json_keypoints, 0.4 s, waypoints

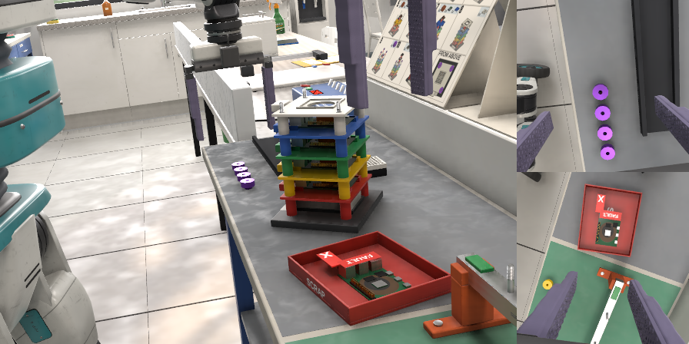R 601 -265 249, 0 0 -100, 91 42 0, 64. L 385 289 90, 0 0 -100, 97 25 0, 128. Base. Camera 510 -901 379, -7 95 -30, 99 4 -11
{"right": {"points": [600.5, -265.0, 369.2, 562.8, -282.3, 249.0, 638.8, -247.1, 249.3]}, "left": {"points": [384.9, 288.8, 209.6, 456.9, 307.4, 89.8, 313.8, 269.7, 89.5]}, "base": [0.0, 0.0, 0.000]}

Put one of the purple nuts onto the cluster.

{"right": {"points": [600.7, -265.3, 368.5, 562.9, -282.7, 248.5, 638.9, -247.5, 248.6]}, "left": {"points": [378.9, 297.7, 198.6, 451.5, 313.8, 78.8, 307.1, 281.1, 78.4]}}
